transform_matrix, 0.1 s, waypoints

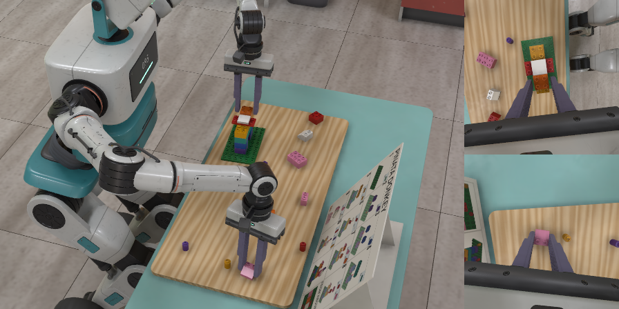R 511 -366 34, -4 -13 -99, -96 28 1, 30. L 389 126 117, 0 -14 -99, -100 -1 0, 40. Base. Camera 733 -1436 1348, -18 73 -66, 97 24 0
right matrix: -0.273 -0.961 -0.045 0.511 -0.952 0.277 -0.132 -0.366 0.139 0.007 -0.990 0.034; gripper: 0.030
left matrix: 0.007 -1.000 0.001 0.389 -0.990 -0.007 -0.139 0.126 0.139 0.000 -0.990 0.117; gripper: 0.040
base: 0.000 0.000 0.000

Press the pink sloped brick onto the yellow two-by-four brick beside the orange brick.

right matrix: -0.273 -0.961 -0.043 0.512 -0.952 0.276 -0.131 -0.363 0.138 0.005 -0.990 0.049; gripper: 0.021
left matrix: 0.015 -1.000 0.003 0.391 -0.990 -0.015 -0.138 0.130 0.138 -0.001 -0.990 0.131
